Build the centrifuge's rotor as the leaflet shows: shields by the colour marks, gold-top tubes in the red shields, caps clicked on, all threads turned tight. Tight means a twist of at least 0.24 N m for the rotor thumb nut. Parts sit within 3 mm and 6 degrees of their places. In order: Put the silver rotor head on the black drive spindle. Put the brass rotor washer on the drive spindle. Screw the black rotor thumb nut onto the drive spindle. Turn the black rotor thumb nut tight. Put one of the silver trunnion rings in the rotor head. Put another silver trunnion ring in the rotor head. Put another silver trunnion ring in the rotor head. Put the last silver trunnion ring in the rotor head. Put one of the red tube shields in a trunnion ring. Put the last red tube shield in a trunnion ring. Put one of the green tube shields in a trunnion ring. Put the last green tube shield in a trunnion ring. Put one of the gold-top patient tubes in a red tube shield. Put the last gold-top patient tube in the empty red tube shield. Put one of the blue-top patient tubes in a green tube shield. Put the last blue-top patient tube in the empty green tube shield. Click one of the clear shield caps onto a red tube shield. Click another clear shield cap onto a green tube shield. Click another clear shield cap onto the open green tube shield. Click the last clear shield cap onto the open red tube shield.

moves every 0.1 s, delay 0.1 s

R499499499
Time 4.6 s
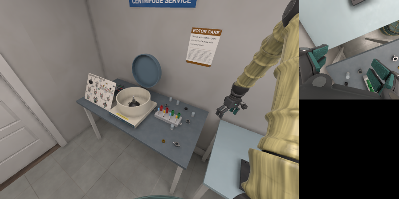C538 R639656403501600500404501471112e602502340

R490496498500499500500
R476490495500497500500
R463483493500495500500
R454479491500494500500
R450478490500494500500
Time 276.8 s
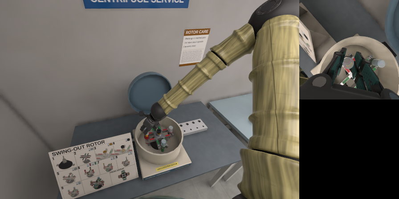C538 R495655370469592525564501577027e590509352

R503510498506500507500
R505513498507500509500
R506511498507500508500
R502506498504501505500
hold
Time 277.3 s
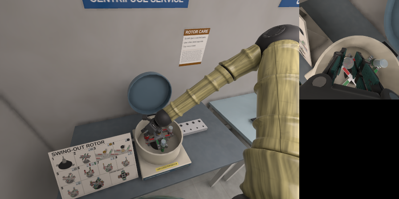C538 R496660369461587531564501577027e607529354

hold
R500500500
hold
hold
R499500499
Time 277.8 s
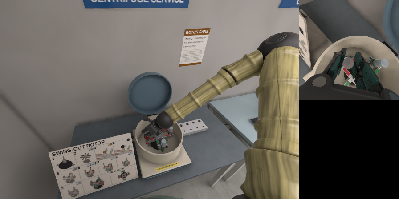C538 R497661369459585534564501576027e610531354

hold
hold
hold
R499502500
R497503499
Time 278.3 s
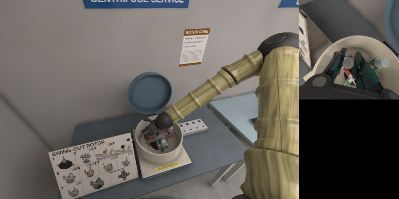C538 R497661369459585534564501576027e610531354

R497503499
R499502500
R499501500
R499500501
R498500501
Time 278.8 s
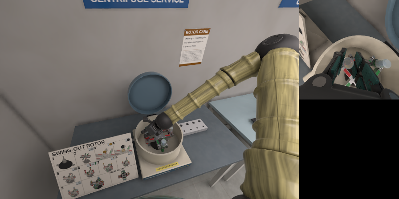C538 R496662369459585534564501576027e609533356

R498500501
R498501500
R498502500499500498500
R498503500496499495500
R497505501494500493500
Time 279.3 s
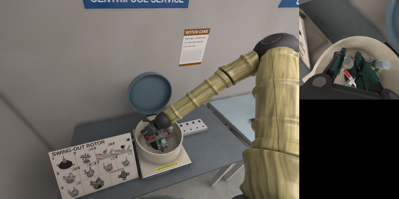C538 R495662369459585534564501576027e607531356

R497506500494500493500
R498507500495500494500
R499507499496500497500
hold
hold
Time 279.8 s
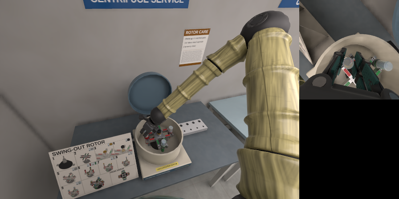C538 R495663370469592525564501577027e590517357

R501496499
R502487499e500485491
R501481500e499480488
R500481499e497479488
R500489500e497487493
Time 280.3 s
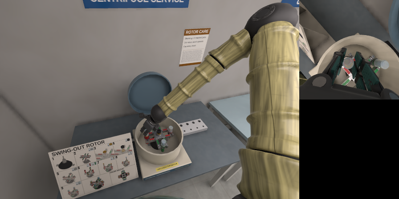C538 R495658370469592524564501577027e590512353

Re498496498
R499500501
hold
hold
R500499499
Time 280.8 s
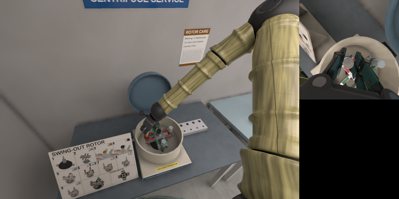C538 R495655370469592524564501577027e589509351

hold
hold
hold
hold
R501506499503500503500
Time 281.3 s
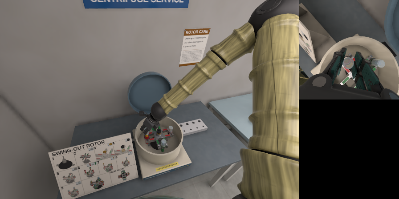C538 R495655370469592524564501577027e589509351

R503511499506500506500
R506513498507500508500
R505511498507500509500
R502506498
hold
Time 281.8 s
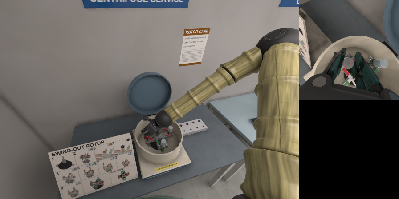C538 R497661369459585533564501577027e607528354

hold
hold
R501500500
R500500500
hold
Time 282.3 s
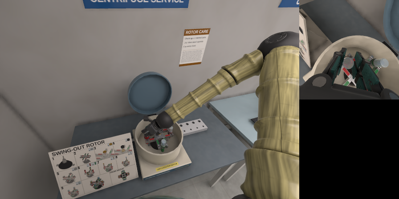C538 R497661369459585533564501577027e610531354

hold
hold
hold
R499502499
R498503498
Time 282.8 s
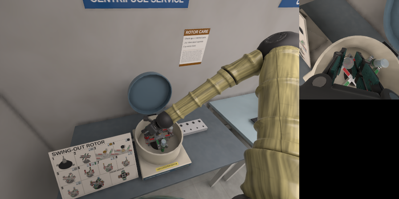C538 R497661369459585533564501577027e610531354

R498503499
R499502500
R499501500
R498500501
R498500501
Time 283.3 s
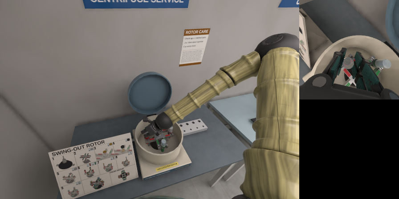C538 R496662369459585533564501577027e609532355

R498500501
R498501501
R499502500499500498500
R498503500496500495500
R497505501494500493500
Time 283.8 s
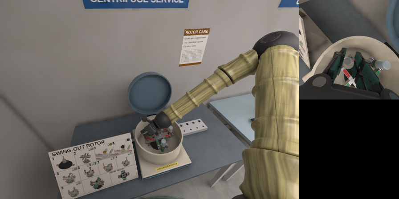C538 R495662369461586532564500577027e606531356

R496506501494500493500
R498507500495500494500e467481503
R500507499496500496500e481492503
R501506499498501499500e494501502
Re500505502
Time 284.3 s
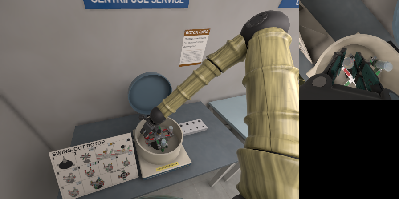C538 R495663370469592525564500577027e590518357

hold
R501504499
R501496499
R501487499
R501481500
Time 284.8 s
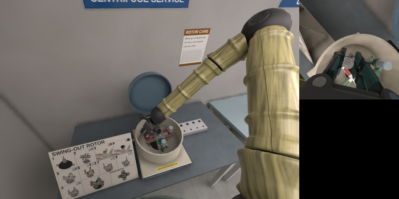C538 R495661370469592525564501577027e590516356

R501481500
R500489500
hold
hold
hold
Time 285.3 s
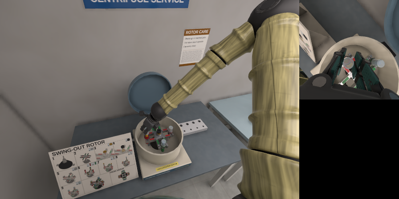C538 R496655370470592525564501577027e588508351

hold
hold
hold
hold
R501505498503500503500
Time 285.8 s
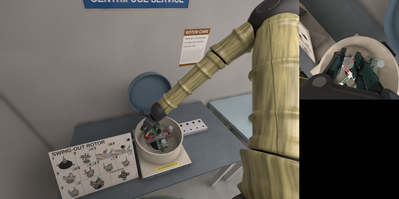C538 R496655370469592525564501576027e588508351

R502510497506500507500
R504512497507500509500
R505511498507500508500
R502507498504500505500
R499502498e514516500
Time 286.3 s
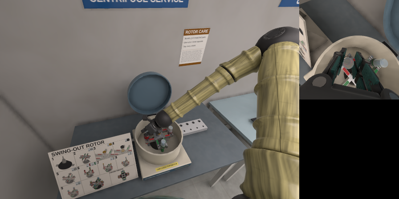C538 R496661368460585533564501577027e606528354

Re506506500
hold
hold
hold
hold
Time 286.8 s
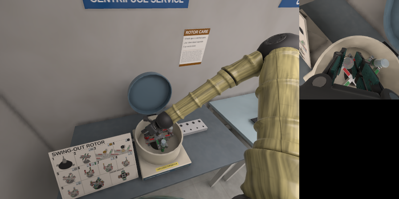C538 R497661369459585533564501577027e610532354

hold
hold
R499502500
R499503499
R499503499
